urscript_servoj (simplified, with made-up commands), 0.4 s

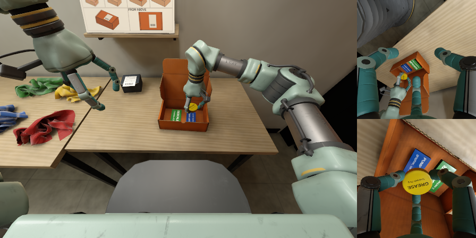R joints 89 20 -82 89 -132 120 122, 526 -68 107, 0 0 -100, 7 100 0, 48, tips 0 -31 146, 29 17 146, -28 16 146. L joints 105 49 -61 117 -116 144 102, 365 218 306, 0 -14 -99, 17 97 -14, 73, tips 0 45 147, 38 -23 147, -38 -22 147. Torso joints 269. Base. Head 0 50. Camera 103 1 519, 64 0 -77, 0 -100 0
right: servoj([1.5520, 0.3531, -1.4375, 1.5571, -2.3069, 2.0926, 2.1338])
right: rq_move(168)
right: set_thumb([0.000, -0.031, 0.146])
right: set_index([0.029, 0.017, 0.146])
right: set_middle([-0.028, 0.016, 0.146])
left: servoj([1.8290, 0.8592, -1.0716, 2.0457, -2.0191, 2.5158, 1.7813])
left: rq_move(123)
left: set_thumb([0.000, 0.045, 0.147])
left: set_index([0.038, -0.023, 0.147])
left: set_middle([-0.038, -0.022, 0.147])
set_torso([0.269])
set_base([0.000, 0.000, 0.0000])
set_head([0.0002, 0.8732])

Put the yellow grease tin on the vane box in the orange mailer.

right: servoj([1.4486, 0.3516, -1.4557, 1.5381, -2.3571, 2.0075, 2.1639])
right: rq_move(195)
right: set_thumb([0.000, -0.020, 0.143])
right: set_index([0.016, 0.008, 0.141])
right: set_middle([-0.015, 0.008, 0.141])
left: set_index([0.039, -0.022, 0.147])
left: set_middle([-0.039, -0.022, 0.147])
set_head([-0.0026, 0.8732])
